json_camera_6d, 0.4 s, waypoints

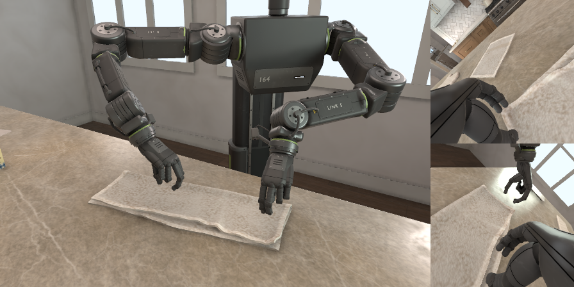R -117 96 800, 0 92 40, 89 18 -42, 34, tips 13 16 104, 20 63 105, 6 62 105, -8 34 56, -18 33 50. L 123 137 740, 1 92 39, 38 -36 85, 34, tips 13 -16 104, 20 -63 105, 5 -63 105, -8 -34 56, -18 -33 50. Camera 1404, -1 -92 -39
{"right": {"position": [-0.117, 0.096, 0.800], "rotation": [0.459, -0.354, 0.815, 0.888, 0.179, -0.422], "gripper": 0.034, "thumb": [0.013, 0.016, 0.104], "index": [0.020, 0.063, 0.105], "middle": [0.006, 0.062, 0.105], "ring": [-0.008, 0.034, 0.056], "little": [-0.018, 0.033, 0.050]}, "left": {"position": [0.123, 0.137, 0.740], "rotation": [-0.925, -0.136, 0.356, 0.381, -0.364, 0.850], "gripper": 0.034, "thumb": [0.013, -0.016, 0.104], "index": [0.020, -0.063, 0.105], "middle": [0.005, -0.063, 0.105], "ring": [-0.008, -0.034, 0.056], "little": [-0.018, -0.033, 0.050]}}

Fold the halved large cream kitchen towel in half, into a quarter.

{"right": {"position": [0.041, 0.131, 0.739], "rotation": [0.546, -0.335, 0.768, 0.837, 0.200, -0.509], "gripper": 0.034, "thumb": [0.013, 0.016, 0.105], "index": [0.020, 0.062, 0.105], "middle": [0.006, 0.063, 0.105], "ring": [-0.008, 0.034, 0.056], "little": [-0.018, 0.033, 0.050]}, "left": {"position": [0.162, 0.127, 0.812], "rotation": [-0.993, 0.060, -0.097, -0.113, -0.380, 0.918], "gripper": 0.035, "thumb": [0.012, -0.015, 0.104], "index": [0.020, -0.063, 0.105], "middle": [0.005, -0.063, 0.105], "ring": [-0.008, -0.034, 0.056], "little": [-0.018, -0.033, 0.050]}}
